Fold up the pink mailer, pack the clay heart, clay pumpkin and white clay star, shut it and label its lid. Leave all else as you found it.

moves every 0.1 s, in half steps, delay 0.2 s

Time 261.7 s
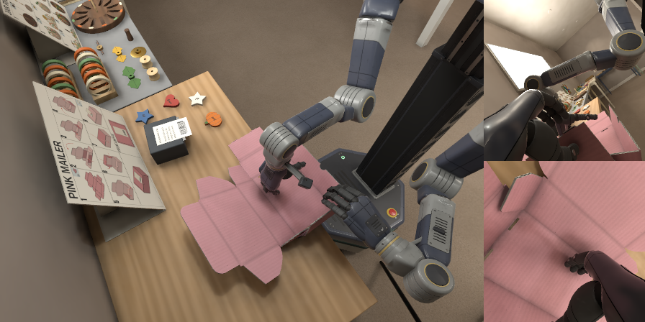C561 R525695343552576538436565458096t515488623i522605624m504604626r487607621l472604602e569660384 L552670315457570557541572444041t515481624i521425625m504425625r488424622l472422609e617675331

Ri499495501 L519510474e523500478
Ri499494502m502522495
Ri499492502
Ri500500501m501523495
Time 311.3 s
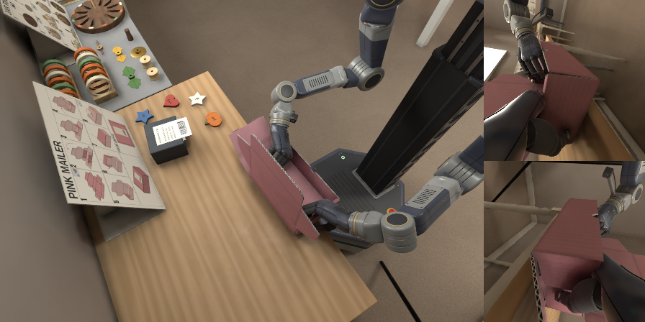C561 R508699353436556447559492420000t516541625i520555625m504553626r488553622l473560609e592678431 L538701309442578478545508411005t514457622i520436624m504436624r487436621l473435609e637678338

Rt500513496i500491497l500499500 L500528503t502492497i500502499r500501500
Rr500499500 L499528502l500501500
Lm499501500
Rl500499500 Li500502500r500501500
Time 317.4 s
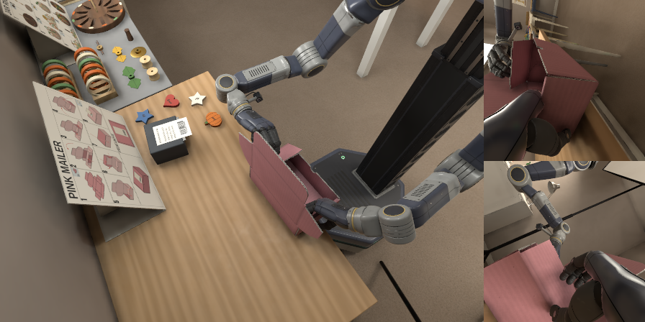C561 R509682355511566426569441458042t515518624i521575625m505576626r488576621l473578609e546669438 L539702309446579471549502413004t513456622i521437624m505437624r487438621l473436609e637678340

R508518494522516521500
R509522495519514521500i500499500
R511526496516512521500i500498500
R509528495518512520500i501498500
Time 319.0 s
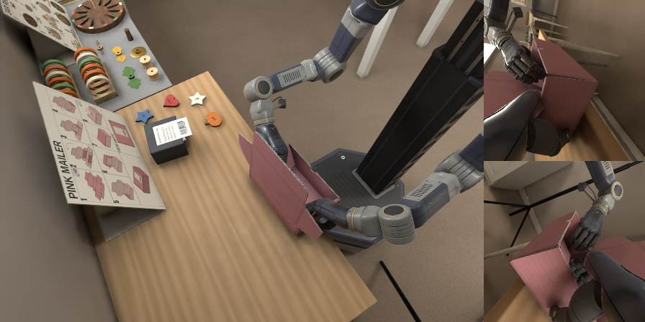C561 R510698354472584453568483429043t515517625i521576626m504575626r488576621l473578609e563675439 L539702309446579471549502413004t513456622i521437624m505437624r487438621l473436609e637678340

R494504501517518514500m500494500r500496500l500496500
R493504499517518514500t500501500m500499500r500495500l500495500
R493504499517516517500t500512498i500493499m500497499
R494504501517516517500t501524494i500487497m500494497
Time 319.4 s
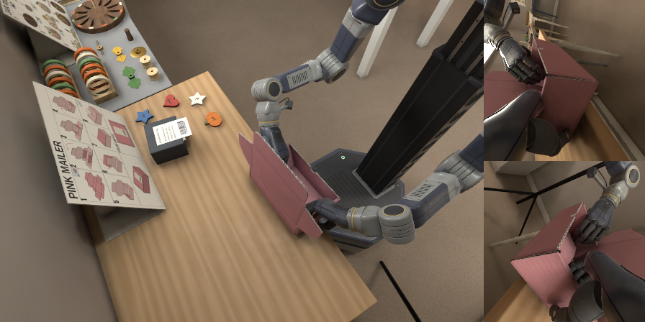C561 R510699354460585466561496421040t516518625i521576626m504569626r488570621l472573609e565676439 L539702309446579471549502413004t513456622i521437624m505437624r487438621l473436609e637678340

R494504501517518514500t502530491i499483496m500491497
R494504501514516514500t502520494i499489498m500494498
R496500502i500491498m501495498
R496498505499500502500t502519493m501494498
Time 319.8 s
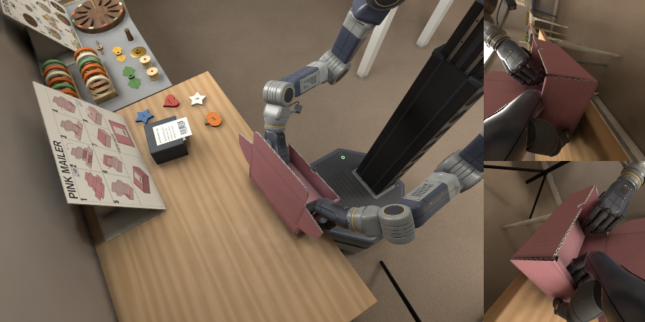C561 R508700354449584481551511415023t516529623i521569624m504566624r488567621l472570609e566677438 L539702309446579471549501413004t513456622i521437624m505437624r487438621l473436609e637678340

R493496505495496496500i500491498
R494496508494496495500t502523491i499485496m500488497r500495500l500494500
R494494508494496498500
R495494506494496498500
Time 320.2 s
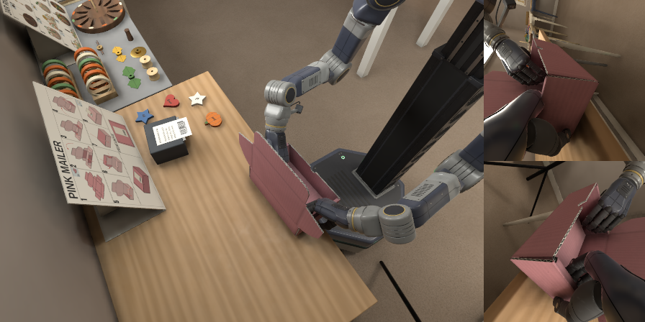C561 R507699355447583481550512414022t516531622i521568624m504567624r488567621l472569609e567677438 L539702309446579471549501413004t513456622i521437624m505437624r487438621l473436609e637678340

R496496505497498497500t502522492i499485496m501488496r500497500l500497500
hold
Rt502520493i500487497m500489497r500497500l500497500
Rt502520492m500490497r500497500
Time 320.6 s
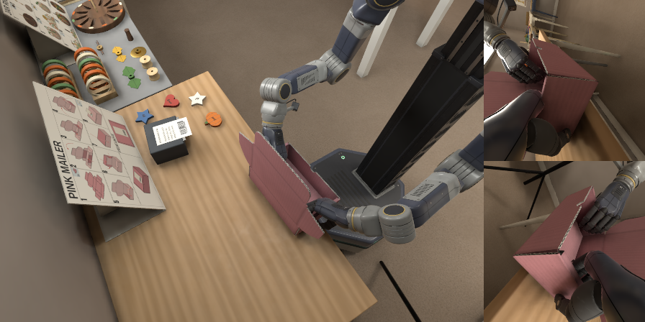C561 R507699356449583477552509415013t516535622i521563624m504562624r488562621l472563609e567677438 L539702310446579471548502413004t513456622i521436624m505437624r487438621l473436609e637678340

Rt501519493m500492498r500496500l500497500
Rt502520492i500491497m500491497r500496500l500497500
Rt502521491m500490497r500496499l500497500
Rt502523490i499490496r500496498l500497500
R504500498498498499500t501521492i499492498r500496498
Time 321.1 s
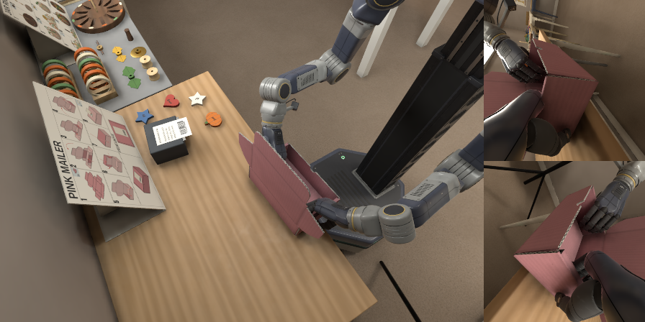C561 R506698356449583478552509415005t516538622i521557623m504557625r487558622l472558610e567677438 L539702310446579471549501413004t513456622i521436624m505437624r487438621l473436609e637678340

R502504501490488497500t501517494i499494499m501492497r500497499
R499508504480480496500t501515495i500496499m501493497r501498499
R499510504475476495500t500512496i500497499r501499500
R499512504477478497500t500511496m500494497l501499499
R500516503486486499500t500509497i500498499
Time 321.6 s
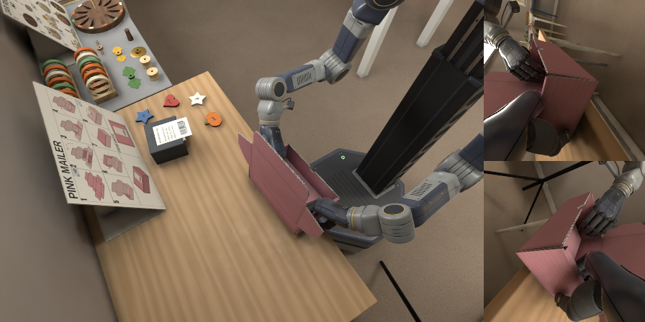C561 R506699356452583470557504418005t516537623i520557624m504557625r487557621l472557610e567677439 L539702310446579471549501413004t513456622i521437624m505437624r487438621l473436609e638678340

R502520501t500508498l501498499
R502522501t501507498m501495498
R502522501l501499500
R502526501501500498500i500499500
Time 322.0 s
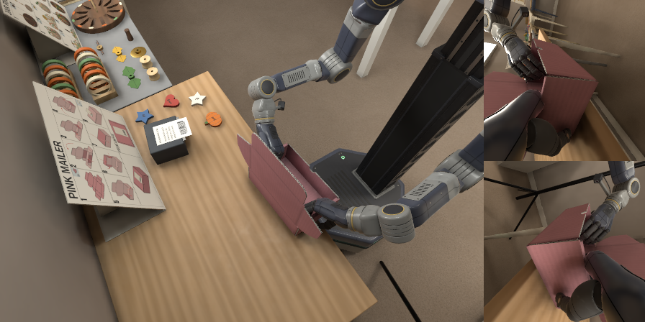C561 R506701356458578453568492427005t514537623i521558624m504557625r488557622l472557609e568677439 L539702310447579471549501413004t514456622i521437624m505437624r487438621l473436609e637678340

R499528502i500497499m500497499
R499528502
hold
hold
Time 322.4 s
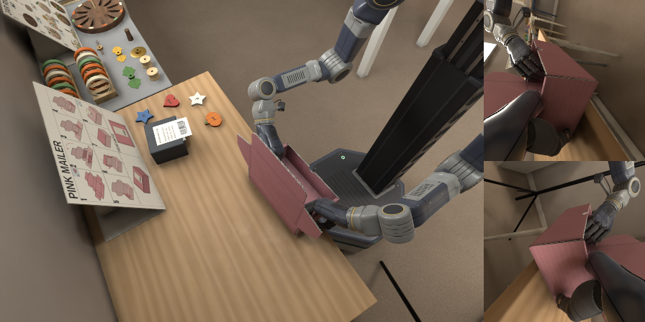C561 R506702356459578453567491427006t513537623i521558624m504557625r488557622l472557609e568677439 L539702310447579471549501413004t513456622i521436624m505437624r487438621l473436609e637678339

R500516500502502504500t504511496i500496498m500496498r500498499 L502510504496500502500
R500506500505504507500t505519492i500491497m500493497r500497499l501498499 L502504504496498502500
R500498500506504508500t505522491i500490496 L502496504497496503500t505479490
R498490499505506509500t504522491i499489496m501491496 L500490503
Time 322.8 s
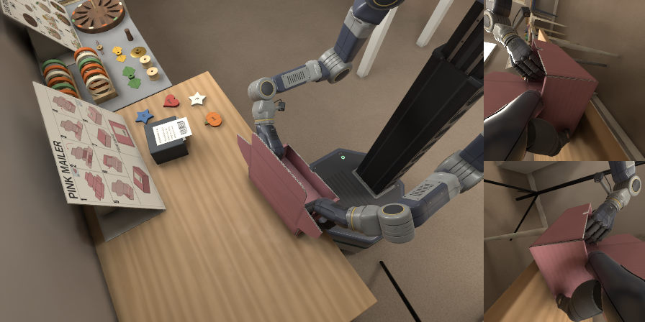C561 R506702356459579455567492426006t513537623i521558624m504557625r488557621l472557609e568677439 L539702310447580471549501413004t513456622i521436624m505437624r487438621l473436609e637678339

R492490494502506507500t504523491i499489496l500499500 L488490495
R486494491500504503500t504523490r500497499 L479494488497502503500
R482498488500504500500 L473498486499504502500
R480500486500504500500 L471500484499504502500
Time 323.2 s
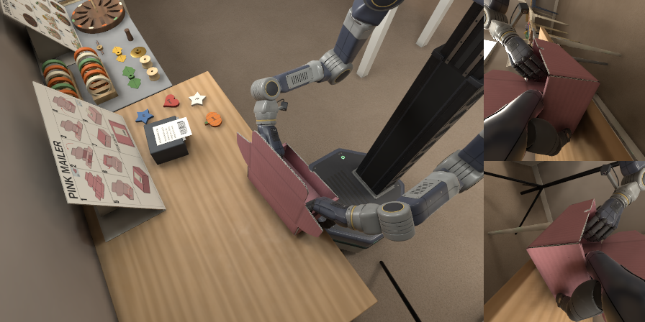C561 R505701356454579460564499423004t514538623i521557624m505556625r488556621l472556609e568677439 L537700309447579470551501414004t514456622i521436624m505437624r487438621l473436609e637679339

R482498488499504502500 L473500483
R482498490500506500500 L473498486502504501500
R480498489 L475498487502504501500
R482498488500504500500 L474498484499504502500e483490460
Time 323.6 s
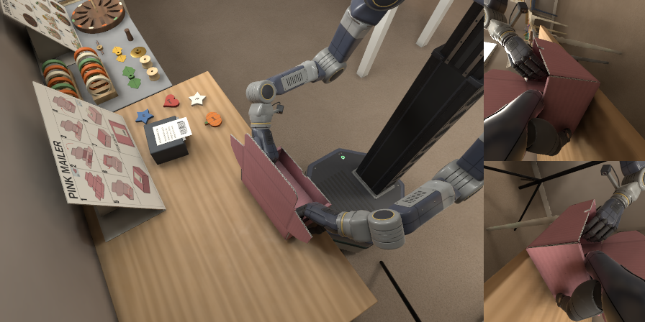C561 R500700353452579461562499422004t514538623i521557624m505556625r488556621l472556609e563676439 L531701305446579471548501412004t514456622i521437624m505437624r487438621l473436609e633678331

R482500488497504500500 L471498484499504502500
R483500489497504500500 L476500485500504500500i499510497
R489504494 L487504494
R498508499 L496508499
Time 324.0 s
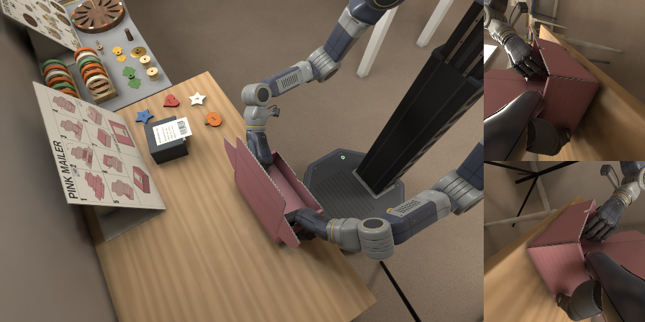C561 R495700350451579463559499420004t514537623i521557624m505556625r488556621l472556609e558674438 L525700302444579473545501411004t514456622i521437624m505437624r487438621l473436609e629676323

R503510503 L502512501
R503512503 L503514503
R503510500
R503508500
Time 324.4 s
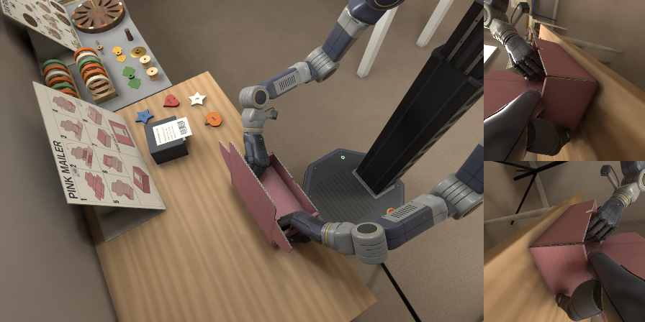C561 R494701350451578463559498419004t514538623i521557624m505556625r488556621l472556609e557674438 L522701301445579474544502410004t514456622i520437624m505437624r487438621l473436609e627675321

hold
hold
R502502501t501512496i500494498m500496499r500498499 L503504503t501489496i500505499m500502500r500502500
R502498504t501500500i500499500m500499500r500499500 L502500504t501500500i500501500m500501500r500501500
R502494504t500498500i500502500m500501500r500502500l500502500 L501496506t500501500i500499500m500499500r500498500l500498500
